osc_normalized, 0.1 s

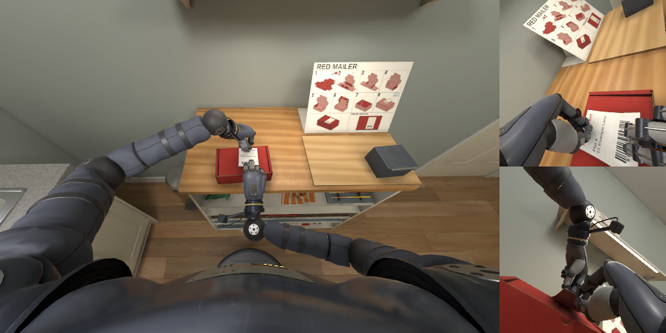R 457 5 978, 93 4 -38, 38 -2 93, 0, tips 15 40 124, 23 50 126, 5 51 124, -10 43 56, -22 42 50. L 544 13 970, 0 0 -100, -70 72 0, 0, tips 15 -42 124, 23 -50 125, 6 -50 125, -10 -41 60, -22 -41 54. Base. Head 0 57. Camera 120 0 1495, 54 0 -84, 0 -100 0

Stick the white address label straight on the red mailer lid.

[0.000, 0.000, 0.000, 0.000, 0.000, 0.000, 1.00, 0.000, 0.000, 0.000, 0.000, 0.000, 0.000, 0.000, 0.000, 0.000, 0.000, 0.000, 0.000, 0.000, 0.000, 0.000, -0.006, 0.001, -0.022, 0.000, 0.000, 0.000, 1.00, 0.000, 0.000, 0.000, 0.000, 0.000, 0.000, 0.000, 0.000, 0.000, 0.000, 0.000, 0.000, 0.000, 0.000, 0.000, 0.000, 0.000, 0.000, 0.000, 0.000]
